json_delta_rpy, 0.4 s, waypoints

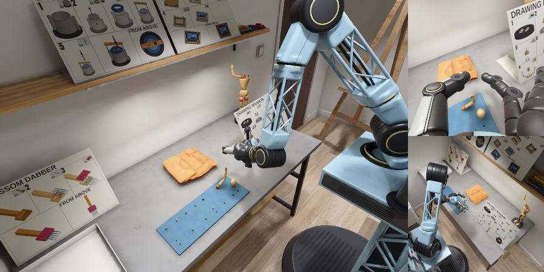R 547 307 213, 87 -19 -46, -33 -92 -23, 24, tips 0 -25 176, 30 124 157, 0 22 178, -30 125 157. Base. Camera -64 919 880, 66 -49 -57, -63 -78 -6

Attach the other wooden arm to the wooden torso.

{"arm": {"position": {"x": -41.0, "y": 44.9, "z": -85.2}, "rotation": {"roll": 0.1, "pitch": -0.1, "yaw": -0.2}, "thumb": {"thumb_x": 0.0, "thumb_y": -0.1, "thumb_z": 0.0}, "middle": {"middle_x": 0.0, "middle_y": 0.1, "middle_z": -0.1}, "ring": {"ring_x": 0.0, "ring_y": 1.1, "ring_z": -0.4}}, "base": {"forward": -0.2, "left": 0.0, "turn_left": 0.0}}
